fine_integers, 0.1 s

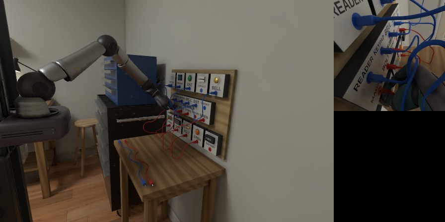R 745 156 227, 71 10 -70, -2 -99 -16, 0, tips 14 38 124, 16 58 126, 7 45 63, -10 43 56, -22 42 51. Base. Camera 200 -785 456, 46 86 -23, 89 -46 4
74507,15606,22680,-27748,1151,-11447,0,1444,3759,12379,1570,5830,12569,657,4504,6322,-1010,4273,5617,-2198,4210,5092,0,0,0

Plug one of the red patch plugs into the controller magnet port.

75447,16069,22562,-27656,1058,-11485,0,1825,6101,11415,2081,3164,11347,652,4513,6342,-1022,4291,5606,-2161,4212,5078,-5,-1,0
